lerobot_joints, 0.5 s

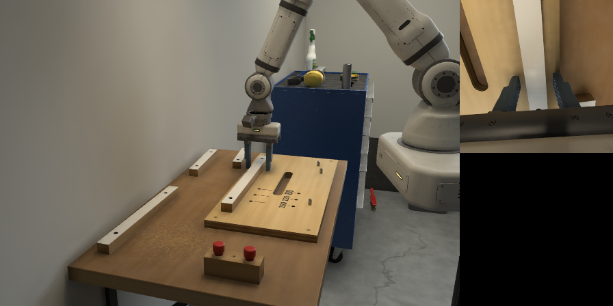R joints 9 36 121 0 23 -84, 497 -72 34, 0 0 -100, 96 -26 0, 46. Torso joints 591. Base. Camera 520 1109 439, 5 -95 -30, -100 -5 0
{"j1.pos": 9.4, "j2.pos": 35.7, "j3.pos": 121.5, "j4.pos": 0.2, "j5.pos": 22.8, "j6.pos": -84.3, "grip.pos": 42, "t1.pos": 591.5, "forward.pos": 0.0, "left.pos": 0.0, "turn_left.pos": 0.0}

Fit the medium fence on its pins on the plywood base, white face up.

{"j1.pos": 2.9, "j2.pos": 33.1, "j3.pos": 116.2, "j4.pos": -1.5, "j5.pos": 27.8, "j6.pos": -76.3, "grip.pos": 42, "t1.pos": 591.4, "forward.pos": -0.1, "left.pos": 0.0, "turn_left.pos": 0.0}
